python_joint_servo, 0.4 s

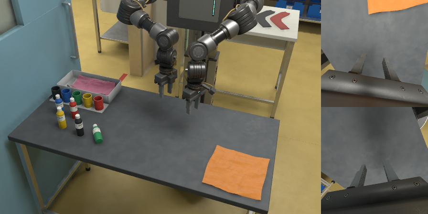R joints 94 5 -109 84 -71 5 106, 536 -54 188, 0 0 -100, -89 45 0, 46. L joints 99 1 -128 67 -57 23 42, 615 100 187, 0 0 -100, 89 -46 0, 46. Torso joints 864. Base. Camera 1849 318 1142, -76 -23 -61, -30 95 1
right.servo_j([1.634, 0.086, -1.907, 1.465, -1.247, 0.094, 1.855])
right.gripper.move(0.046)
left.servo_j([1.729, 0.024, -2.236, 1.170, -1.001, 0.395, 0.728])
left.gripper.move(0.046)
torso.move(0.864)
base.move(0.000, 0.000, 0.000)

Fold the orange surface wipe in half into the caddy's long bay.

right.servo_j([1.633, 0.089, -1.907, 1.465, -1.245, 0.094, 1.853])
left.servo_j([1.729, 0.017, -2.238, 1.162, -1.003, 0.399, 0.727])
base.move(-0.037, -0.004, 0.205)
